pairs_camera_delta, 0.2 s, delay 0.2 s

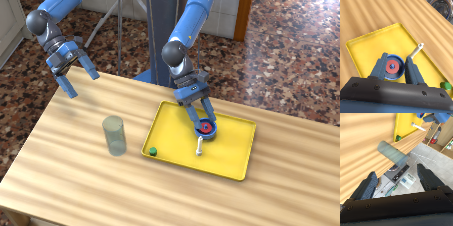R -256 -84 1213, 57 82 1, 72 -50 -48, 94. L 107 25 1246, 42 90 13, -84 44 -32, 42. Camera 1097, 0 -60 -80

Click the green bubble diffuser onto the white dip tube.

R: position x=+0 y=+0 z=+0 | L: position x=-64 y=+18 z=-22 rotation rx=-0.9 ry=+9.2 rz=+11.9 grip=-6
